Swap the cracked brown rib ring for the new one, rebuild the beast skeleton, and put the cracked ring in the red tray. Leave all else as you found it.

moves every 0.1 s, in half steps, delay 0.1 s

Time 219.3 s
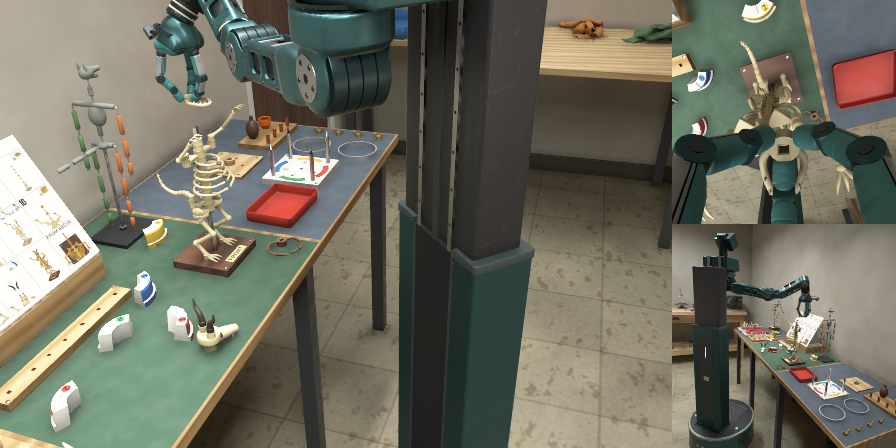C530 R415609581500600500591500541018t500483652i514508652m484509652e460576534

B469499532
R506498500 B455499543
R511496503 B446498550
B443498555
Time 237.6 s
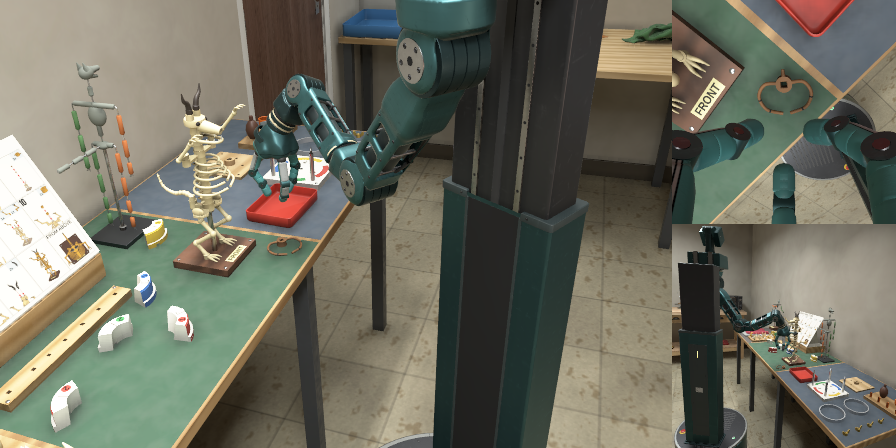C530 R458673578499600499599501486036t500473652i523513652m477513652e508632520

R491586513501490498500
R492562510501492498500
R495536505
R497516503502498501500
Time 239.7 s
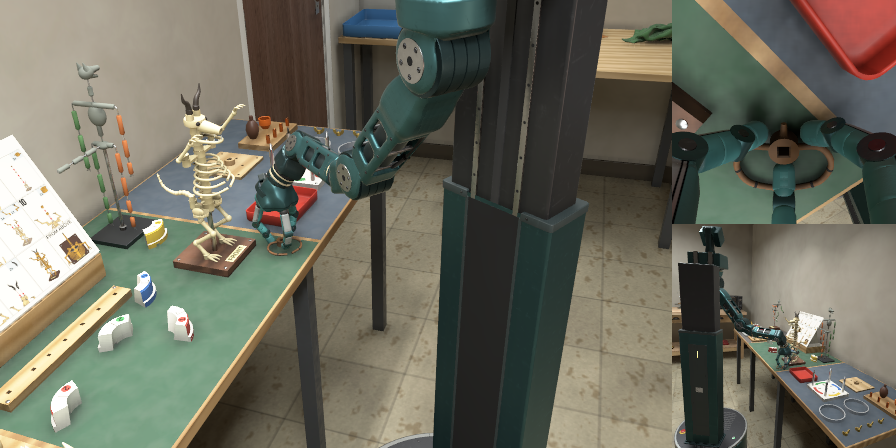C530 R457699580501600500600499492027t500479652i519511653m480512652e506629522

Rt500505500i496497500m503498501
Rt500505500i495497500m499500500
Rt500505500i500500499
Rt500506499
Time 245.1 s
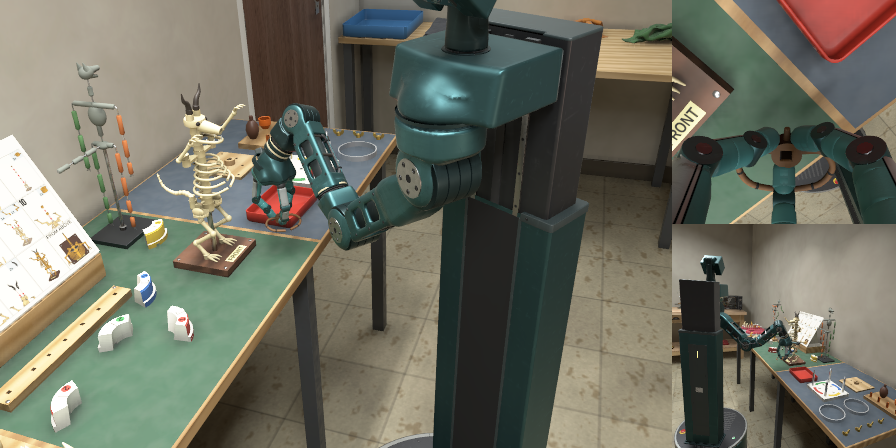C530 R457682580501600500600499492017t500487652i513508652m481511653e501663531

Rt499507497i480497490m520489489
Rt499507497i480497490m520489489
Rt499507497i480497490m520489489
R499500504500502500500t499507497i480497491m520489489
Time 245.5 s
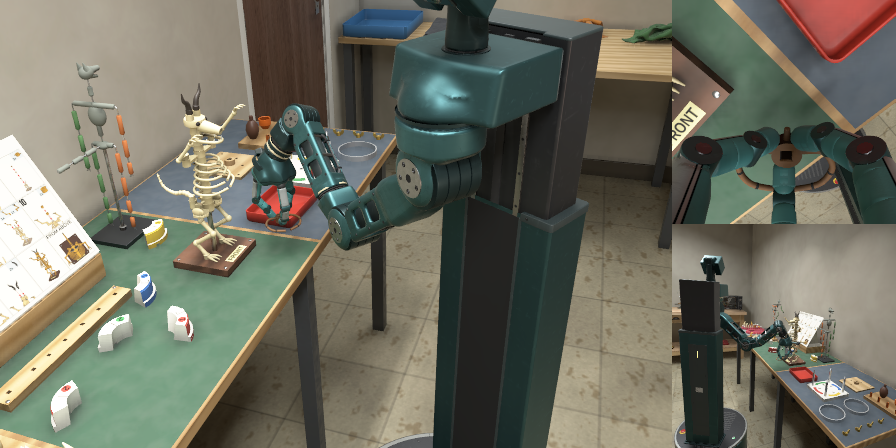C530 R457682580501600500600499492017t500487652i513508652m481511653e501663531

R499500513500506500500t499507497i480497491m520489489
R499500527501514502500t499507496i480497490
R499502542501522502500t499507496i480497490m521488488
R499504556500530500500t499507497i480497490
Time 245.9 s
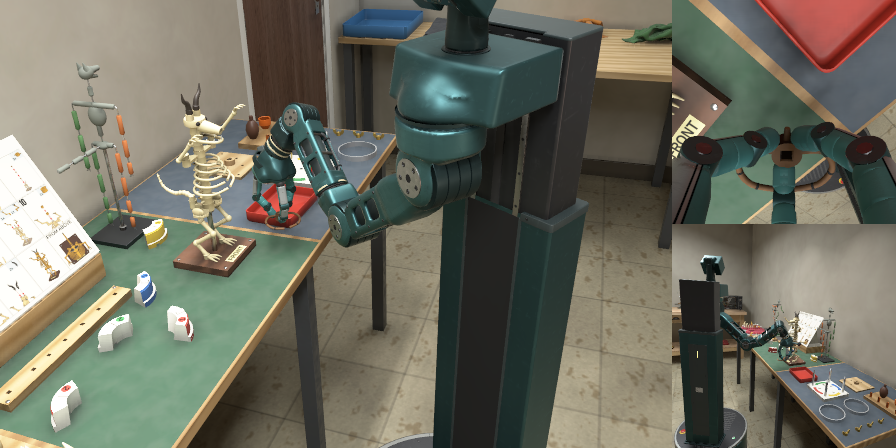C530 R457683585500600500598500482017t500487651i513508652m481511653e501661533

R497504565500534500500t499507497i480497490m520489489
R498502569500536500500t499508496i478496489m522488488
R498502569502536501500t499508496i478496489
R495504568502536501500t499508496i478496489
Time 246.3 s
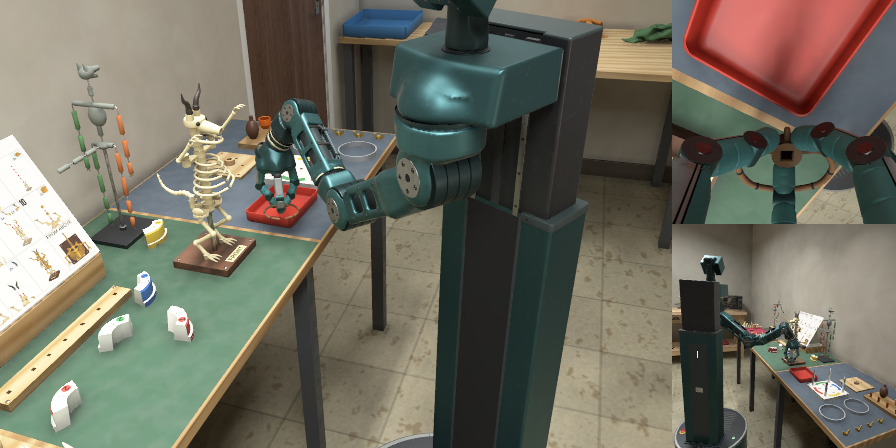C530 R456683599500600499591500458017t500487652i513508652m481511652e500653539

R495508568502536499500t499508496i478496488
R497510565502534499500t499508496i478496488
R498512561502532501500t499508497i478496489
R498510548502524501500t499508496i478496489
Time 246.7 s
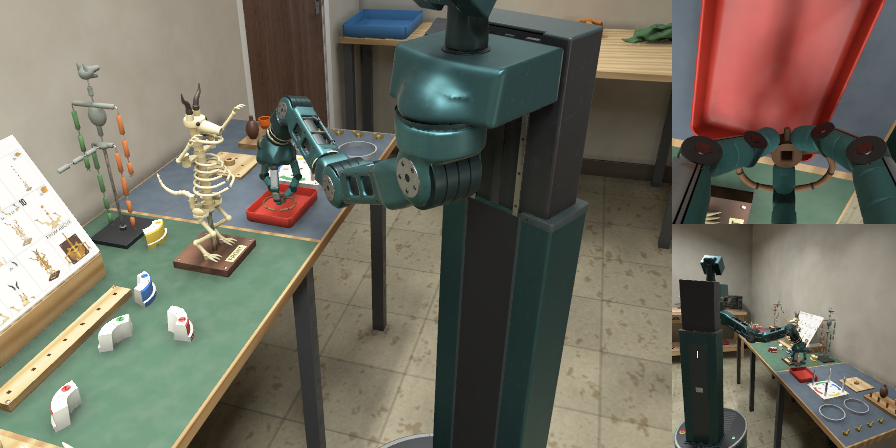C530 R455686614500600499576500435017t500487652i513508652m481511653e498643544

R498508532502516501500t499508496i478496489
R498504515502508499500t499508496i478496489
R499502504502504499500t499508496i478496489
Rt499508496i478496489
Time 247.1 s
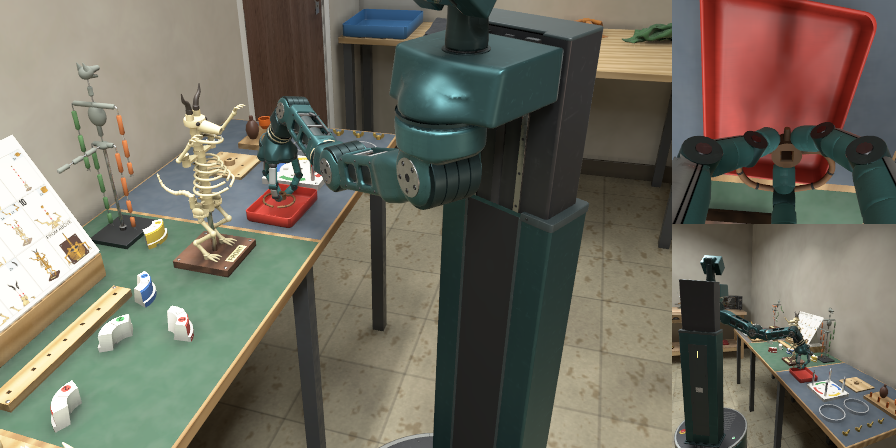C530 R455687617500600500573500431017t500487652i513508652m481511653e497638546

Rt499508496i478497489
Rt499508496i478497489
R503506505501500502500t499508496i478497489
R506512515502500506500t499508496i478497489
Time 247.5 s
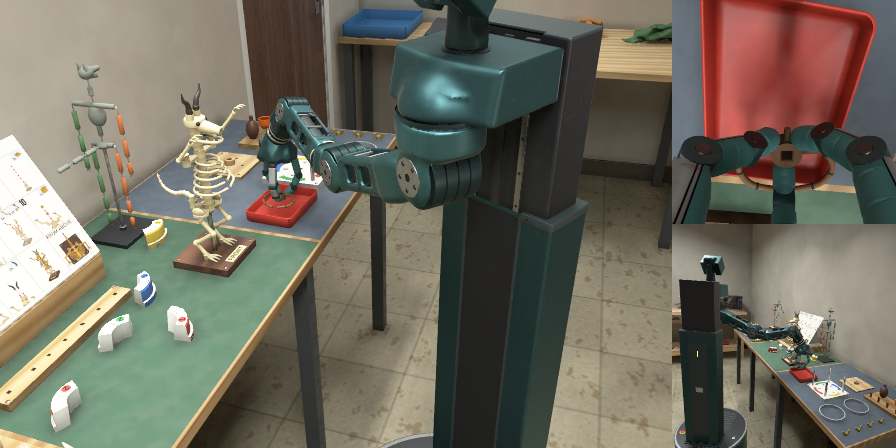C530 R455688618499600501572501431017t500487652i513508652m481511653e497638546

R507524517502500506500t499508496i478497489m522488487
R505538509501500504500t499508496i479497489
R501542502t499508496i479497489
R499540498t499507496i480495489m521488488
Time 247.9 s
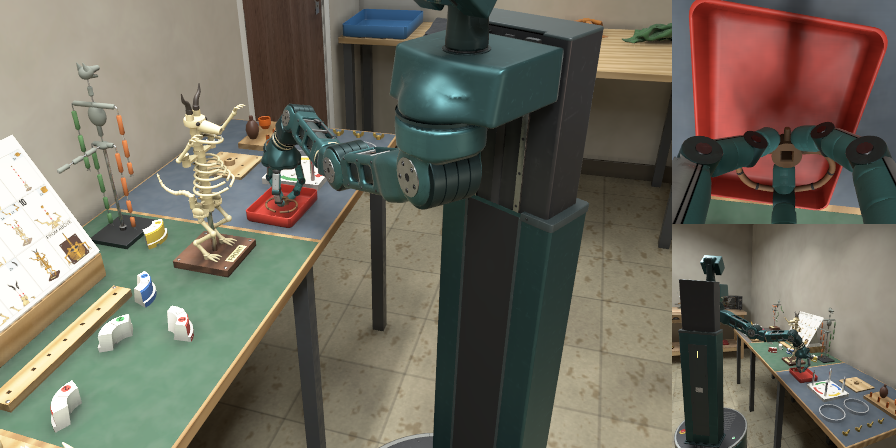C530 R456694620497600501572503431017t500487652i513508652m481511652e499638547

R499526498t499504499i490498496m510494496
R500512500t500500501i500500501m500500501
Rt500499500i501500500m499500500
Rt500498499i501501499m499501499
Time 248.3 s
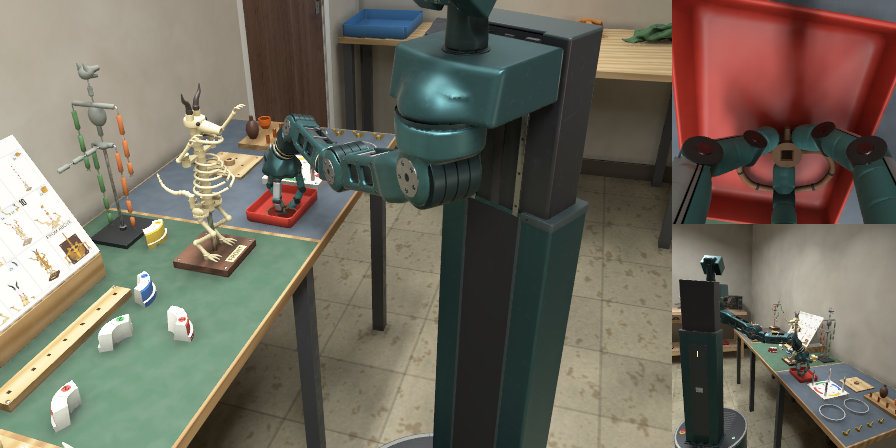C530 R456697620497600501572503431021t500486653i515509653m479512654e499638547

Rt500498499i501501499m499501499
Rt500497500i503501500m498501500
Rt500490500i507504500m494504499
Rt500490501m495503500
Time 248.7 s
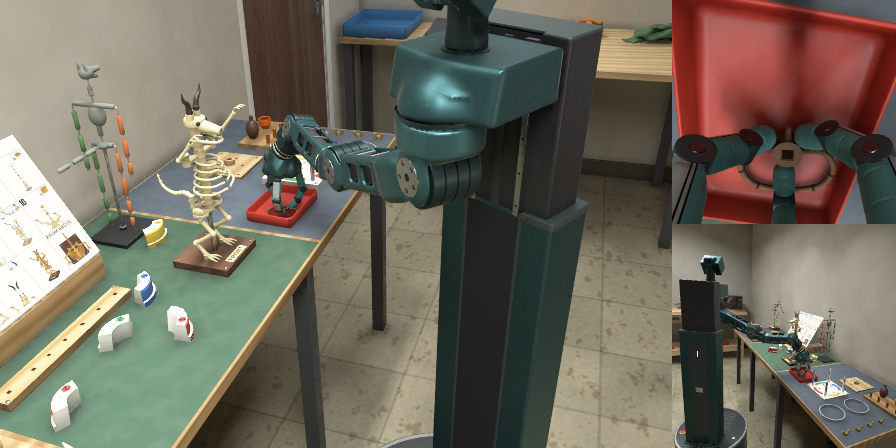C530 R456697620497600501572503431028t500481652i518510652m476514653e499638547

Rm498501500
Rm502499500
Ri502501501m503498500
Rt500499500
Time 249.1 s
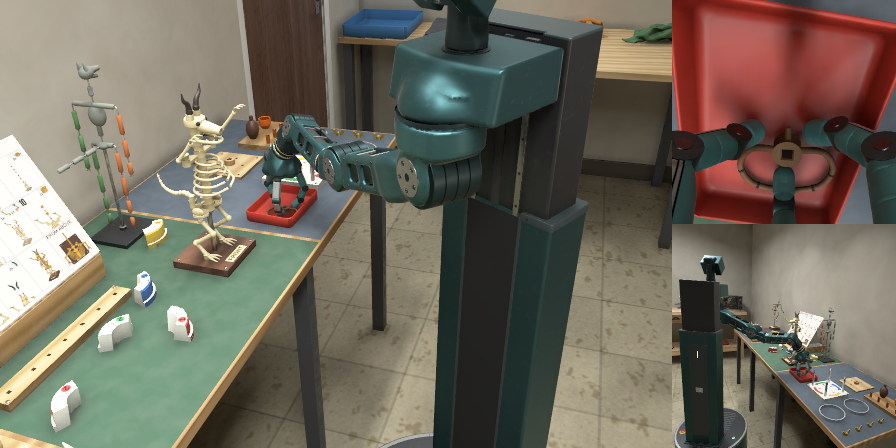C530 R456697620497600501572503431037t500474653i522513652m475514652e499638547

hold
hold
R500490500
R500478500
R500460500
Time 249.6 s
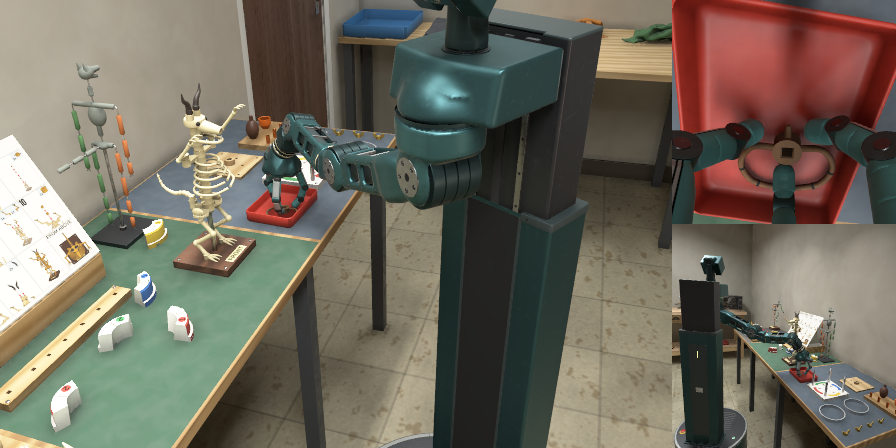C530 R456694620497600501572503431037t500473653i523513653m476514652e499638547

R501448498t500497500i502501500m498501500
R507434488t500492500i507504500m493504500
R514428474t500487500i512507500m489507500
R522426459498500499500t500487500i512507500m488507500
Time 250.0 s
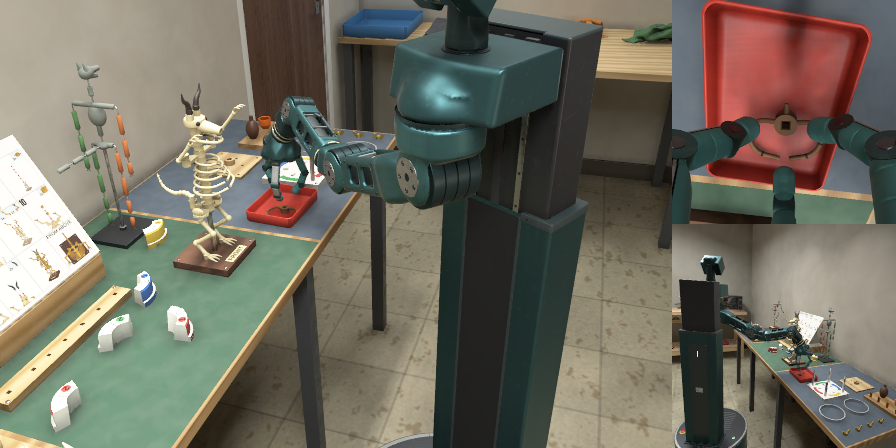C530 R458681616496600502572504431057t500463653i532518653m468518653e499641546

R528426449
R528432449
R525442454
R520460466497500497500
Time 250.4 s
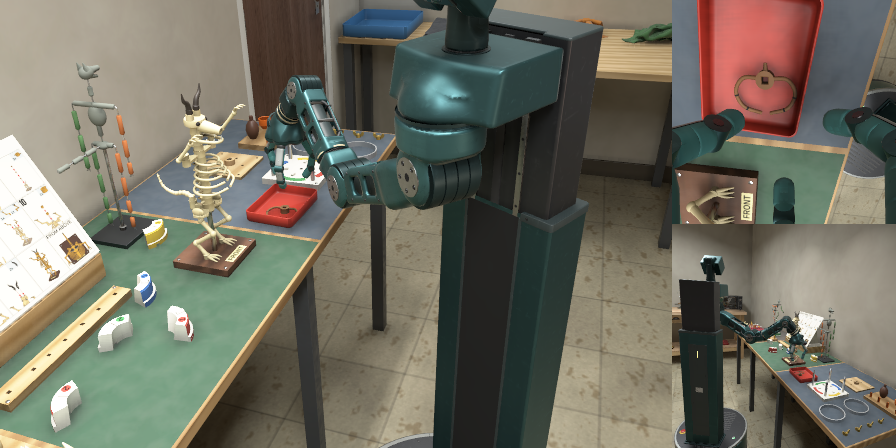C530 R463667606497600502572503431070t500457653i537522653m462522653e501647543

R513474478
hold
R499496498
hold
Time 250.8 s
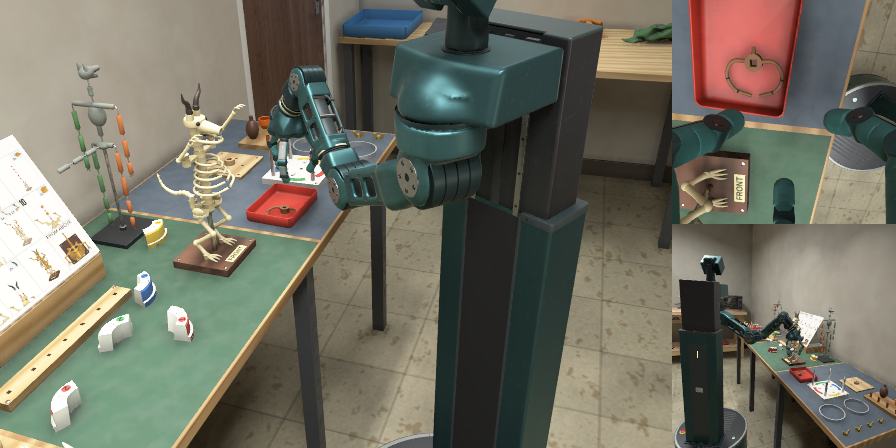C530 R464665604498600501573502431070t500457653i537522653m462522653e501647543

hold
hold
hold
hold
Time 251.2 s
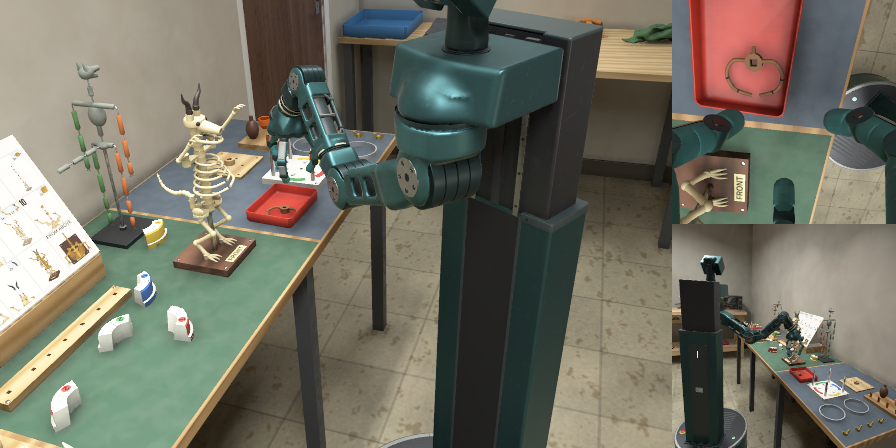C530 R464665604498600500573502431070t500457653i537522653m462522653e501646543

hold
hold
hold
hold
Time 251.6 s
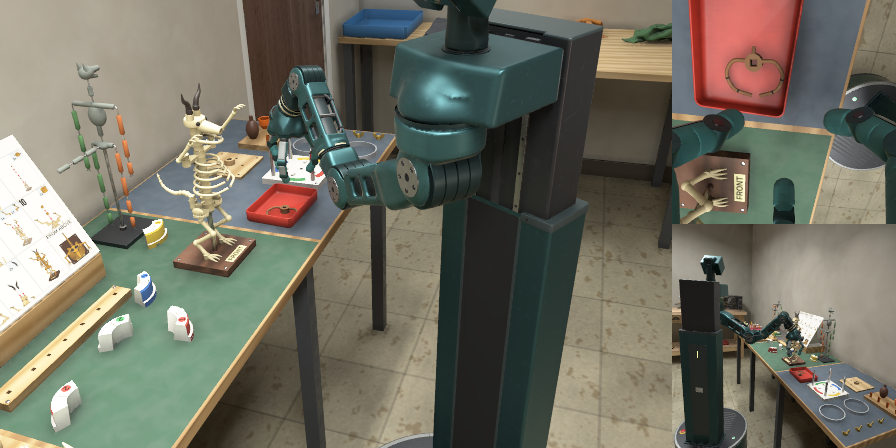C530 R464665604498600500573502431070t500457653i537522653m462522653e501646543

done
